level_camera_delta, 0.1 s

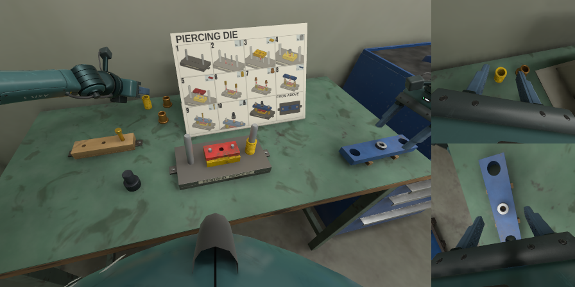R 486 373 384, -24 97 -6, -23 0 97, 78. L -263 364 587, 19 60 78, 97 0 -24, 52. Base. Head 0 47. Camera 1305, 0 73 68, 100 0 0

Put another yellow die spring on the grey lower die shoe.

R500500500 L501510505500500500500 B500500500
